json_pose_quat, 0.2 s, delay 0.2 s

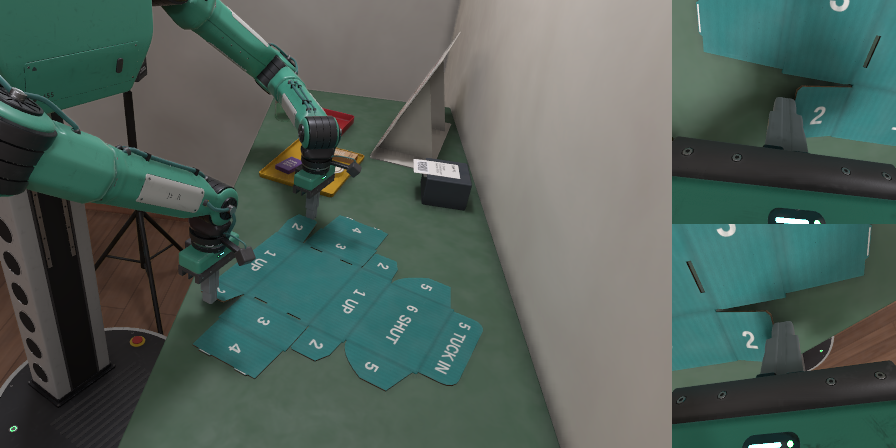R 472 -33 38, -1 -1 -100, 5 -100 1, 0. L 449 334 38, 0 1 -100, 6 -100 -1, 0. Base. Camera 1031 -611 731, -40 74 -54, 84 53 11
{"right": {"position": [0.472, -0.033, 0.038], "rotation": [0.005, 1.000, 0.027, -0.007], "gripper": 0.000}, "left": {"position": [0.449, 0.334, 0.038], "rotation": [0.003, -1.000, -0.028, -0.002], "gripper": 0.000}, "base": [0.000, 0.000, 0.000]}

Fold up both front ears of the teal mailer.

{"right": {"position": [0.473, -0.041, 0.031], "rotation": [-0.071, 0.997, 0.028, -0.006]}, "left": {"position": [0.449, 0.343, 0.031], "rotation": [-0.073, -0.997, -0.027, -0.003]}}
